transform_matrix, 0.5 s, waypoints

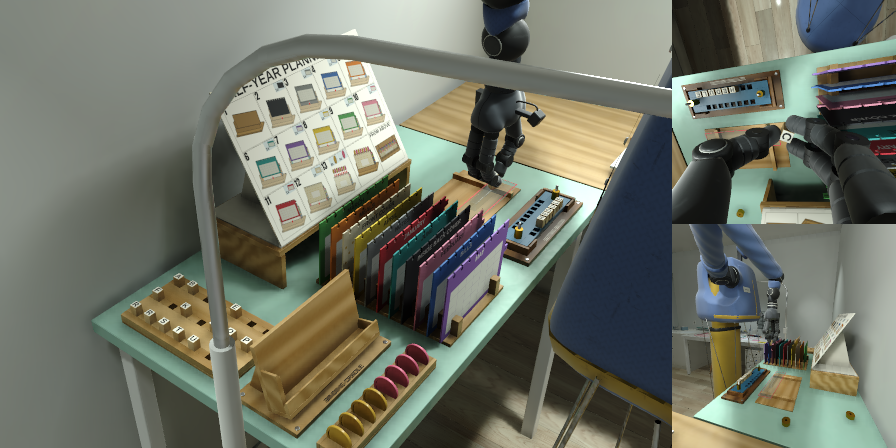R 494 -291 194, 1 -11 -99, 12 99 -11, 5, tips 0 -15 176, 15 11 177, -15 14 178. Base. Camera -74 765 856, 56 -61 -56, -74 -67 0
matrix: -0.993 0.117 0.010 0.494 0.115 0.987 -0.110 -0.291 -0.022 -0.108 -0.994 0.194; gripper: 0.005; thumb: 0.000 -0.015 0.176; index: 0.015 0.011 0.177; middle: -0.015 0.014 0.178
base: 0.000 0.000 0.000

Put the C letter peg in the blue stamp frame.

matrix: -0.649 0.755 -0.097 0.455 0.761 0.640 -0.109 -0.390 -0.020 -0.145 -0.989 0.114; gripper: 0.000; thumb: 0.000 -0.013 0.175; index: 0.015 0.010 0.177; middle: -0.015 0.010 0.176
